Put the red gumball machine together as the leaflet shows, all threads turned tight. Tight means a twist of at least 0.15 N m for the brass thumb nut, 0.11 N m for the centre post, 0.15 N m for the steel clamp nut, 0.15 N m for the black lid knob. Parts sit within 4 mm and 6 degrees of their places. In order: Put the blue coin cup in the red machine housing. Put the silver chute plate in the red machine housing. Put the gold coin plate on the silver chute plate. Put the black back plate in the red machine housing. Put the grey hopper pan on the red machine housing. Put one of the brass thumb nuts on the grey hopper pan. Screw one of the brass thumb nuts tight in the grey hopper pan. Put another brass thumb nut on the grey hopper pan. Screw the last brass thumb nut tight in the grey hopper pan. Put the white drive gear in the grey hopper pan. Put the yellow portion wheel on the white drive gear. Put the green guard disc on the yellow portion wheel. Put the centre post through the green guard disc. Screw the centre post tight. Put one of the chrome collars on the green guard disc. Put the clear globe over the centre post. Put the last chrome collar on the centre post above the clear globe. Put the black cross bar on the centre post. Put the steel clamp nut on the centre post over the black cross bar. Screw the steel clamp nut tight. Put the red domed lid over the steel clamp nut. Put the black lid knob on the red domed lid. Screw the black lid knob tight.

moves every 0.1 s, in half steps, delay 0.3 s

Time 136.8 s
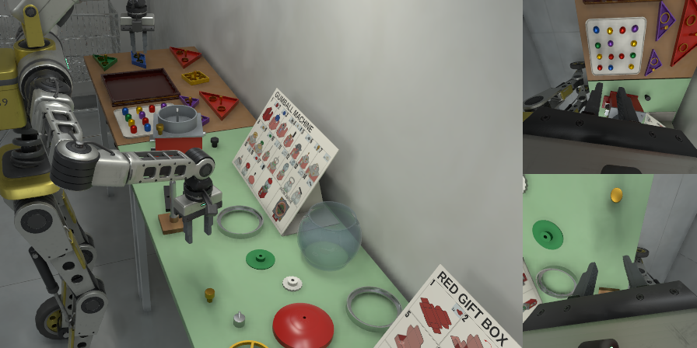C533 R478729521500600501419500441046e419652487 L408682720500600500599500512026e337639730

R524532434498522500500
R519528451500516498500
R509526474500510498500
R502522491
R500514500
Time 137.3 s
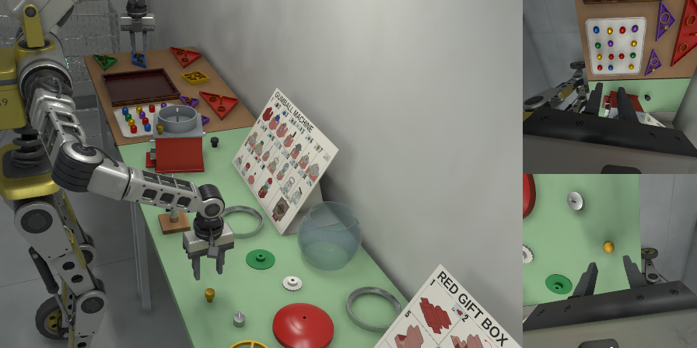C533 R485739501500600501408500461046e421653488 L408682720500600500599500512026e337639730

R500506500
hold
hold
hold
R500514502
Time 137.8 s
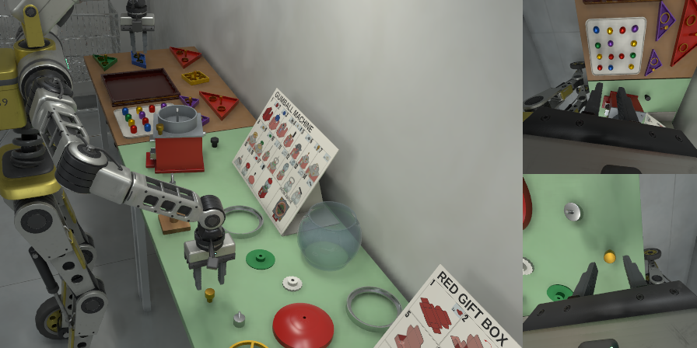C533 R486742500500600500407500463046e422654488 L408682720500600500599500512026e338639730

R500530502500502502500
R500540500
R500538500
R500530502
R500520500
R500510500
